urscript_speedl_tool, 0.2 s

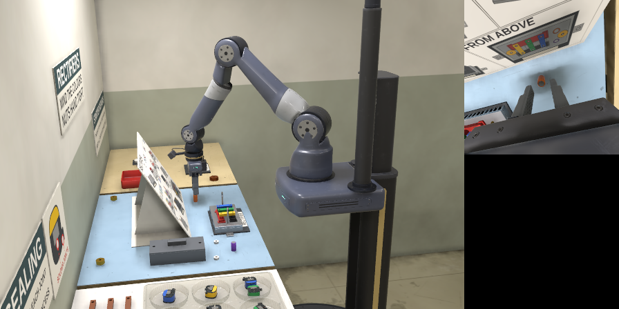R -157 721 1795, -1 100 0, -15 0 99, 34. Base. Camera 771, -1 31 95, 100 2 0

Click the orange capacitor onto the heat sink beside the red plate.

speedl(in_tool([-0.001, -0.003, 0.017, 0.00, 0.00, 0.00]), a=5)
rq_move(177)
set_base([0.000, 0.000, 0.00])
